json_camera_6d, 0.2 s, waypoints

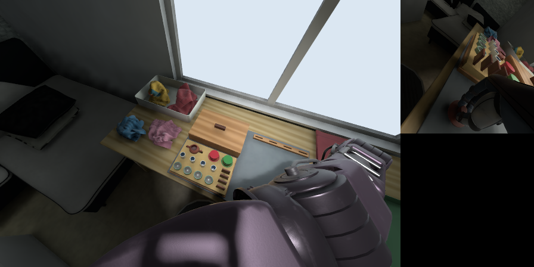R 231 325 663, 0 54 84, -82 -47 31, 5, tips 13 29 104, 21 48 106, 5 47 105, -9 34 52, -18 33 47. Base. Head -21 57. Camera 1510, 0 -54 -84
{"arm": {"position": [0.231, 0.325, 0.663], "rotation": [-0.566, 0.695, -0.443, -0.824, -0.474, 0.310], "gripper": 0.005, "thumb": [0.013, 0.029, 0.104], "index": [0.021, 0.048, 0.106], "middle": [0.005, 0.047, 0.105], "ring": [-0.009, 0.034, 0.052], "little": [-0.018, 0.033, 0.047]}, "base": [0.000, 0.000, 0.000], "head": [-0.359, 1.001]}

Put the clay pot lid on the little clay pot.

{"arm": {"position": [0.221, 0.304, 0.648], "rotation": [-0.581, 0.690, -0.432, -0.814, -0.490, 0.312], "gripper": 0.000, "thumb": [0.015, 0.042, 0.100], "index": [0.019, 0.040, 0.104], "middle": [0.004, 0.041, 0.103], "ring": [-0.009, 0.034, 0.051], "little": [-0.018, 0.033, 0.045]}, "base": [0.000, 0.000, 0.000], "head": [-0.357, 1.001]}
